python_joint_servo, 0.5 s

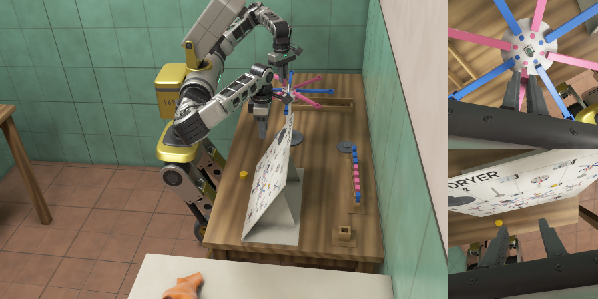R joints 148 69 -120 125 -60 99 55, 304 -276 317, 0 0 -100, -3 -100 0, 46. L joints 120 54 -99 123 112 -90 22, 347 178 281, 5 -6 -100, -73 -69 1, 11. Torso joints 355. Base. Camera 437 -1565 1165, -17 80 -58, 99 15 -8
right.servo_j([2.587, 1.205, -2.098, 2.190, -1.046, 1.735, 0.965])
right.gripper.move(0.046)
left.servo_j([2.098, 0.937, -1.723, 2.151, 1.958, -1.563, 0.389])
left.gripper.move(0.011)
torso.move(0.355)
base.move(0.000, 0.000, 0.000)

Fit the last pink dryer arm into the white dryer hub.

left.servo_j([2.066, 0.903, -1.748, 2.147, 1.942, -1.570, 0.406])
left.gripper.move(0.000)
